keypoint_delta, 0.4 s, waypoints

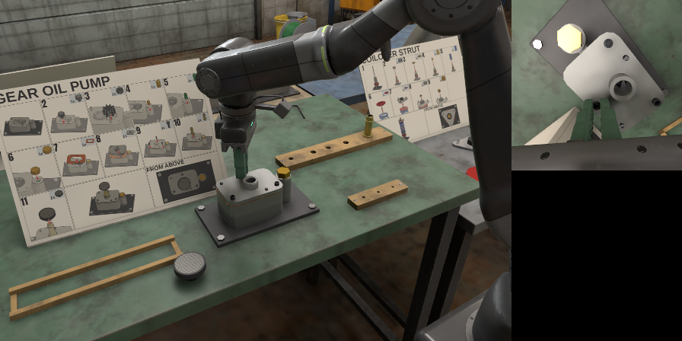R -41 469 736, 1 100 0, -17 0 -98, 9. Camera 1401, -1 54 84, 100 3 0

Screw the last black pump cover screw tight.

R500500500502500511498500490
